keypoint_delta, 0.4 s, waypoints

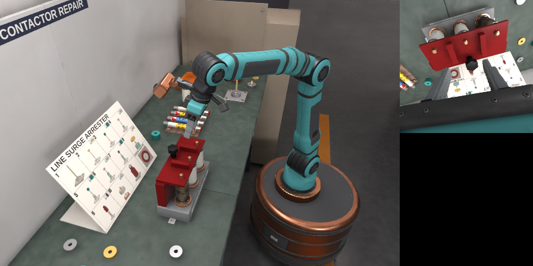R -36 587 806, -28 96 -4, -27 -12 -95, 60. Camera 878, -1 60 80, 100 1 0

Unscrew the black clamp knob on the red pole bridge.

R495503500497499500496498500
